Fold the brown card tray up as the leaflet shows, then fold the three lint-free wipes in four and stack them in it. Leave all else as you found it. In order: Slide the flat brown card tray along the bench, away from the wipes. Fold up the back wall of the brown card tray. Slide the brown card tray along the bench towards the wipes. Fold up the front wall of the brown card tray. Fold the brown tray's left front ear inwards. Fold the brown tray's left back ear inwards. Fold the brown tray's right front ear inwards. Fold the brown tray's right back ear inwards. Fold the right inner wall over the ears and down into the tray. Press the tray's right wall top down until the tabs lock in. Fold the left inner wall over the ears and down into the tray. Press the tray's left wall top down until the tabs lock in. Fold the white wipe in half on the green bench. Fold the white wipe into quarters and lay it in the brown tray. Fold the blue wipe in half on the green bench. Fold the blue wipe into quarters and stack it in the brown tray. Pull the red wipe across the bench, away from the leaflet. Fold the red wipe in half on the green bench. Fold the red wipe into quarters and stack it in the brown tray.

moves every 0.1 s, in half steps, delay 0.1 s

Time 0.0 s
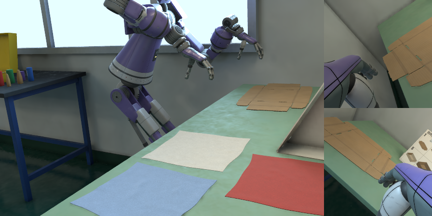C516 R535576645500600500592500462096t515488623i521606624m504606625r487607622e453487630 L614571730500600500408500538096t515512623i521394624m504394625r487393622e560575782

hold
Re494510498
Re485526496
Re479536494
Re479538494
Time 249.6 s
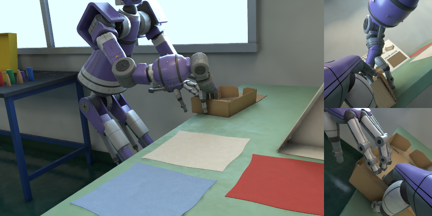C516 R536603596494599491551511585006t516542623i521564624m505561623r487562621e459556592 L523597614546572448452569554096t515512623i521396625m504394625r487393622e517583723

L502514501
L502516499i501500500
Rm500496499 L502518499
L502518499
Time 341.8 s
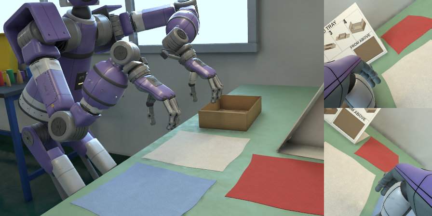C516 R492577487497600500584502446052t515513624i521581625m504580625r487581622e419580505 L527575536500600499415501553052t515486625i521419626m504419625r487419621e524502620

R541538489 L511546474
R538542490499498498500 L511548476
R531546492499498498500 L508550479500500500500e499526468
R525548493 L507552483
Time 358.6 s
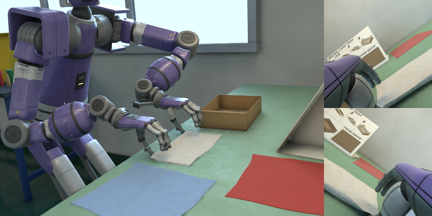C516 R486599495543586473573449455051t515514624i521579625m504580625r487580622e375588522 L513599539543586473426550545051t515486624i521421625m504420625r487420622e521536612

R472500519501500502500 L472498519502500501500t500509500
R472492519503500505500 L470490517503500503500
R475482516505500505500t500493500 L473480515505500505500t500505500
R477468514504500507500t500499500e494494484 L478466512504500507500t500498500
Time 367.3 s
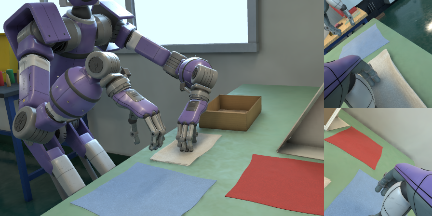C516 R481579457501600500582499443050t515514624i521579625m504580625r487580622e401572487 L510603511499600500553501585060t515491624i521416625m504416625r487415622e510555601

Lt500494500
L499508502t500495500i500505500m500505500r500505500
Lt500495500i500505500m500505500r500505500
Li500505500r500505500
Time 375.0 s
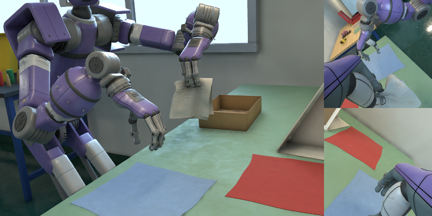C516 R481579457500600500582499443050t515514624i521579625m504580625r487580622e401572487 L515555514499600500553500585000t515463625i521450626m503450625r487453622e519533600

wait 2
L507502504
L514506508498498501500
L521508512495498503500
L527510516495498503500
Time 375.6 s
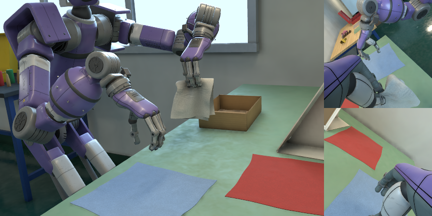C516 R481579457501600500582499443050t515514624i521579625m504580625r487580622e401572487 L516556515499600500552501585000t515463625i521450626m503450625r487453622e519534601

L532510519493496502500
L533512522493496502500
L533512524493496504500
L533512524493496504500
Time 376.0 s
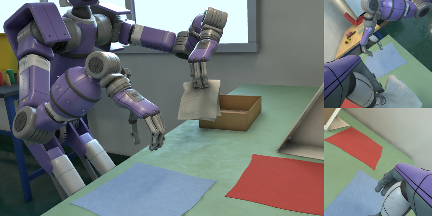C516 R481579457501600500582499443050t515514624i521579625m504580625r487580622e401572487 L522558518497600495550505586000t515463625i521450626m503450625r487453622e520536606

L530514525495498503500
L528512527493498502500
L527512528493496504500
L525514528493496504500
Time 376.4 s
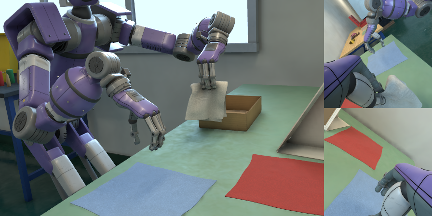C516 R481579457501600500582499443050t515514624i521579625m504580625r487580622e401572487 L528561523495599490548511587000t515463625i521450626m503450625r487453622e520539612

L525514530495496503500
L523514529495496503500
L520512531493498504500
L518514532490500506500
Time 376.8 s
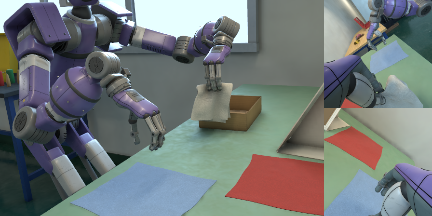C516 R481579457501600500582499443050t515514624i521579625m504580625r487580622e401572487 L534563529493599486545516588000t515463625i521450626m503450625r487453622e519542618

L519514535490500506500e496510536
L519512535490500506500
L519514536490500506500
L517514536490500506500
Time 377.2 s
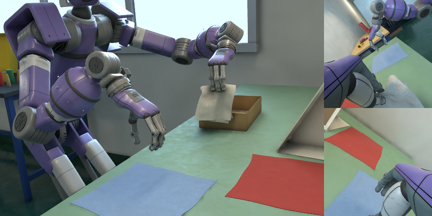C516 R481579457501600500582499443050t515514624i521579625m504580625r487580622e401572487 L538566537489597478544525586000t515462625i521449626m503450625r487453622e518545627

L517514536490500506500
L517512536490500506500
L517516536490500506500
L519516536491500504500
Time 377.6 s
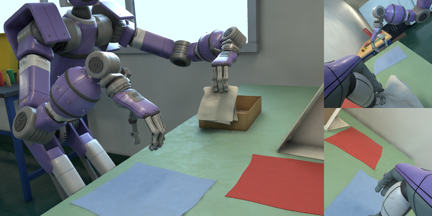C516 R481579457501600500582499443050t515514624i521579625m504580625r487580622e401572487 L541569543485595472543532584000t515462625i521449626m503450625r487453622e517547631

L517516534493500504500
L517516534493500504500
L517516534493500504500
L517518534493500504500
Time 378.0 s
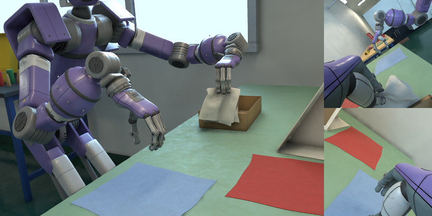C516 R481579457501600500582499443050t515514624i521579625m504580625r487580622e401572487 L544572550482592466542539582000t515462625i521449626m503450625r487453622e515549635

L516518532495500503500
L516518532495500503500
L518520532495500503500
L518520532495500503500
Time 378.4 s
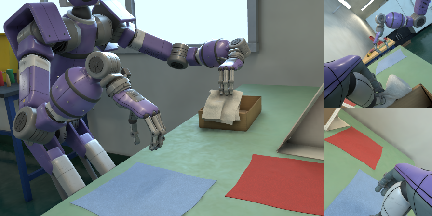C516 R481579457501600500582499443050t515514624i521579625m504580625r487580622e401572487 L548575557480590461541543580000t515462625i521449626m503450625r487453622e513550638

L516522532
L515522529
L515522529
L513524527502500499500e503492505
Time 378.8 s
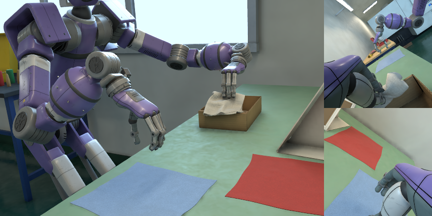C516 R481579457501600500582499443050t515514624i521579625m504580625r487580622e401572487 L551580563479589459540546579000t515462625i521449626m503450625r487453622e513551639

L513526527505500497500
L514524525
L513526527504500499500
L512526524505500497500
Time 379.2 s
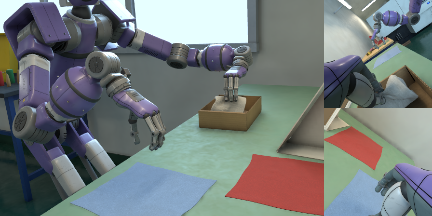C516 R481579457501600500582499443050t515514624i521579625m504580625r487580622e401572487 L554585569480590461541544580000t515462625i521449626m503450625r487453622e513550640

L512528524507502496500
L512528524509500496500
L512528522510500494500
L512526522510500494500
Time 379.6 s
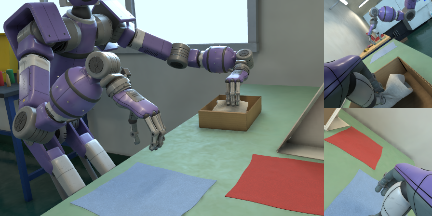C516 R481579457500600500582499443050t515514624i521579625m504580625r487580622e401572487 L557591574482592465542539582000t515462625i521449626m503450625r487453622e513550639

L511526522510500494500
L509524519510500494500
L508522515507500496500
L506514510505500497500
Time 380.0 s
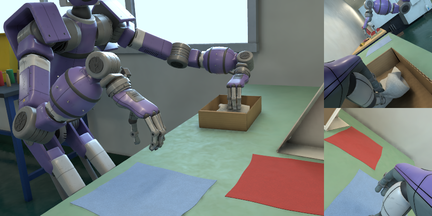C516 R481579457500600500582499443050t515514624i521579625m504580625r487580622e401572487 L559596579486595472543532584000t515462625i521449626m503450625r487453622e514549639

L503508505
L501502502502500499500
hold
L500500500
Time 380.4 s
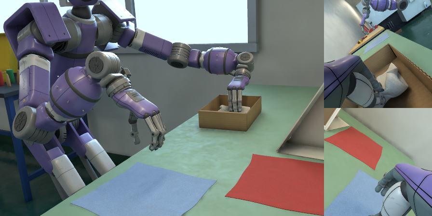C516 R481579457500600500582499443050t515514624i521579625m504580625r487580622e401572487 L560598580487596474544529585000t515462625i521449626m503450625r487453622e514549638

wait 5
L498500499
hold
hold
hold
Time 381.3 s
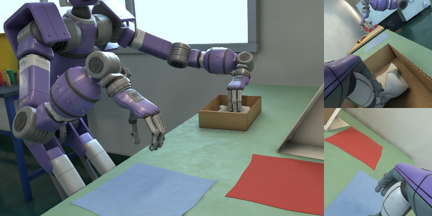C516 R481579457500600500582499443050t515514624i521579625m504580625r487580622e401572487 L560598580487596474544529585000t515462625i521449626m503450625r487453622e514549638

Lt504465484i498520491m502507496r500498500
Lt502483493i499506497m501497499r500492500
Lt500504499i500490500m501488500r499480502
Lt500512500i500484500m501488500r499479502
Lt501514500i500483499m501485501r501488499
Li500489499m500492500r501497498
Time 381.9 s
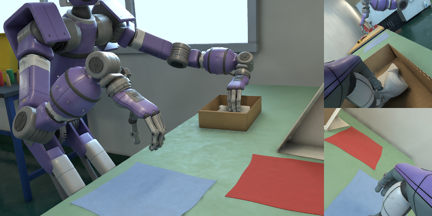C516 R481579457500600500582499443050t515514624i521579625m504580625r487580622e401572487 L560598580487596474544529585009t515465624i521442626m504440625r486435624e514549638

Lt500503500i500497500
hold
Lt500499500i500501500
hold
L503500505
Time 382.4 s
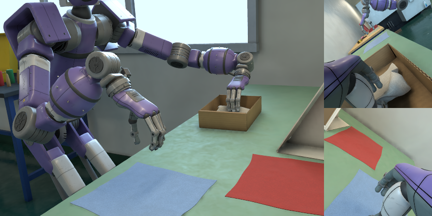C516 R481579457500600500582499443050t515514624i521579625m504580625r487580622e401572487 L560598580487596474544529585027t515474624i521432625m504432625r487432622e514549638

L507502512502500499500
L510502517507500496500
L512502522512500495500
L511494520514500496500
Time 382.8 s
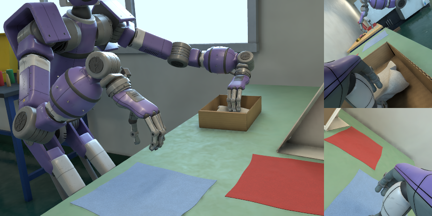C516 R481579457500600500582499443050t515514624i521579625m504580625r487580622e401572487 L561599583489597477544525586027t515474624i521432625m504432625r487432622e514549639

L507484512512500493500
L503474505512500493500
L499462502512500493500
L500456500512500495500
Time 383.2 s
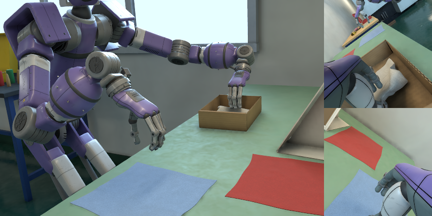C516 R481579457500600500582499443050t515514624i521579625m504580625r487580622e401572487 L563595586493599486545515588027t515474624i521432625m504432625r487432622e515546641

L500458500510500494500
L501462498507500496500
L499462498507500498500
L497462495505500497500e509480507
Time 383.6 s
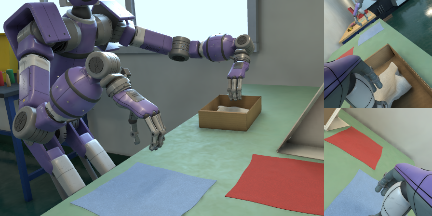C516 R481579457500600500582499443050t515514624i521579625m504580625r487580622e401572487 L563586586497600493546508589027t515474624i521432625m504432625r487432622e515543644

L497462495505500497500
L495464495505500497500
L496466493505500497500
L496472491505500497500
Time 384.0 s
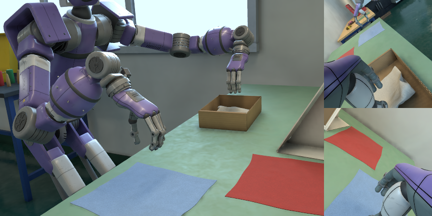C516 R481579457500600500582499443050t515514624i521579625m504580625r487580622e401572487 L562579585499600497546503589027t515474624i521432625m504432625r487432622e516539645

L498478493504500499500
L497486495
hold
L500498500500500500500
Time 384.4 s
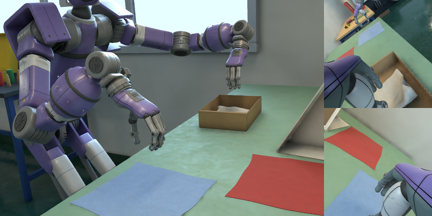C516 R481579457500600500582499443050t515514624i521579625m504580625r487580622e401572487 L562575584500600500546500589027t515474624i521432625m504432625r487432622e517537644

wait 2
L495504496
L490510493
L482516489
L479520488
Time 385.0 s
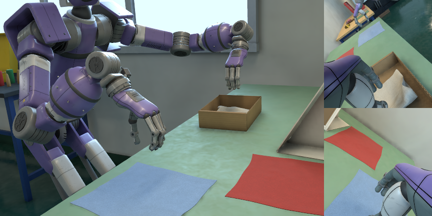C516 R481579457500600500582499443050t515514624i521579625m504580625r487580622e401572487 L561575583500600500546500589027t515474624i521432625m504432625r487432622e517538645

L478524490
L479526492
L481526495
L480528496
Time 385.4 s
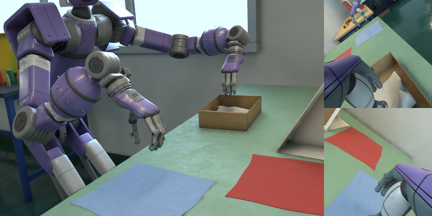C516 R481579457500600500582499443050t515514624i521579625m504580625r487580622e401572487 L556580581500600500546500589027t515474624i521432625m504432625r487432622e515541647

L484528500
L487528501
L489528503501500498500
L490528507
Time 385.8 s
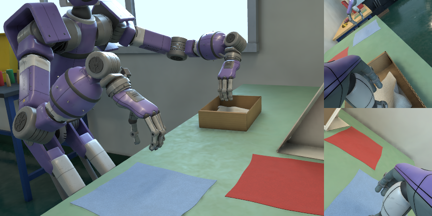C516 R481579457501600500582499443050t515514624i521579625m504580625r487580622e401572487 L553586580500600500546500589027t515474624i521432625m504432625r487432622e513543649

L492530512500500500500
L495530517
L499530518
L499530518
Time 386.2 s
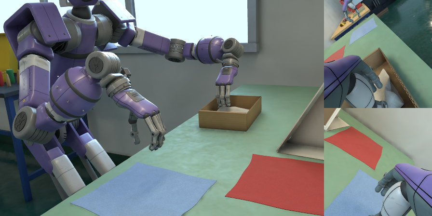C516 R481579457501600500582499443050t515514624i521579625m504580625r487580622e401572487 L551593583500600500546500589027t515474624i521432625m504432625r487432622e511546652

L501530519
L501528517
L503526518
L504524516e498498506
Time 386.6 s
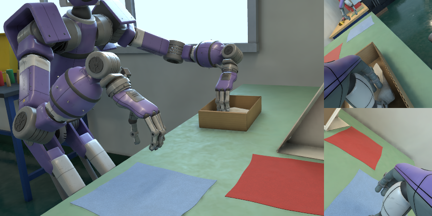C516 R481579457501600500582499443050t515514624i521579625m504580625r487580622e401572487 L551598587500600500546500589027t515474624i521432625m504432625r487432622e510547653

L504520514
L504514509
hold
hold
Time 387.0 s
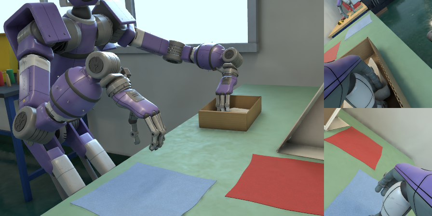C516 R481579457500600500582499443050t515514624i521579625m504580625r487580622e401572487 L552602589500600500546500589027t515474624i521432625m504432625r487432622e509547654

L499502502i500501500m500501501
hold
hold
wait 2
L499494502
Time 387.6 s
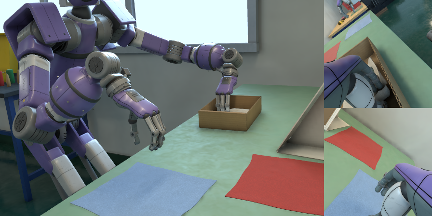C516 R481579457500600500582499443050t515514624i521579625m504580625r487580622e401572487 L552602589500600500546500589026t515474624i521432625m504433626r487432622e509547654

L501484502
L502470501
L502462499
L503454497
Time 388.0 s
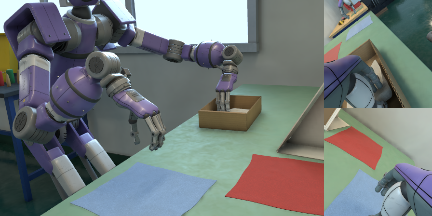C516 R481579457500600500582499443050t515514624i521579625m504580625r487580622e401572487 L552598590500600500546500589026t515474624i521433625m504433626r487432622e509546655

L503454497502498501500
L504454495
L506454493500498500500
L507454491
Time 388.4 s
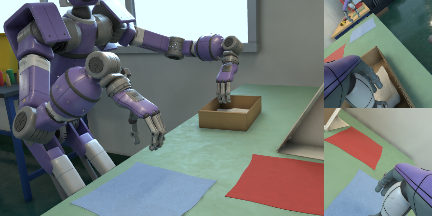C516 R481579457500600500582499443050t515514624i521579625m504580625r487580622e401572487 L553589589500600501545499589026t515474624i521433625m504433626r487432622e511543655

L507454490500498500500
L508456488
L508458488500498500500
L507468490
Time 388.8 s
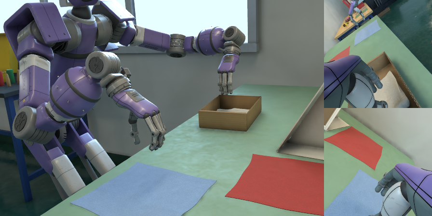C516 R481579457500600500582499443050t515514624i521579625m504580625r487580622e401572487 L555579587500600501544499590026t515474624i521433625m504433626r487432622e513540653

L504478493500498500500
L504488495
hold
L500500500
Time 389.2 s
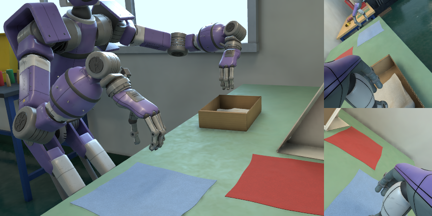C516 R481579457500600500582499443050t515514624i521579625m504580625r487580622e401572487 L555575585500600501543499590026t515474624i521433625m504433626r487432622e514539652

hold
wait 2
L491498487500494500500t500505500i500494500m500494500r500494500
L483496472500486500500t500511500i500489500m500489500r500489500
L473494457500480500500t500512500i500488500m500488500r500488500
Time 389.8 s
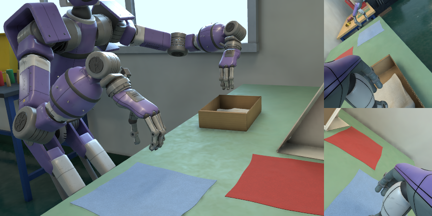C516 R481579457500600500582499443050t515514624i521579625m504580625r487580622e401572487 L555575585500600501541499591028t515475624i521432625m504432626r487431622e514539652

L465494447499474502500e496502507
L460494437498470501500
L457494432498468499500
L456496429498468499500
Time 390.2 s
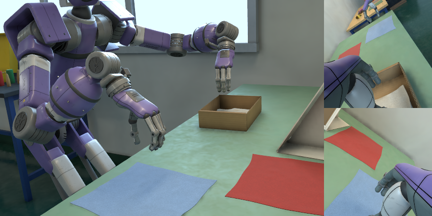C516 R481579457500600500582499443050t515514624i521579625m504580625r487580622e401572487 L548574574500600501524499597051t515486624i521420625m504420626r487419622e513540653

L457496430498468499500
L459496430498468499500
L459496430499466502500
L462498429499466502500
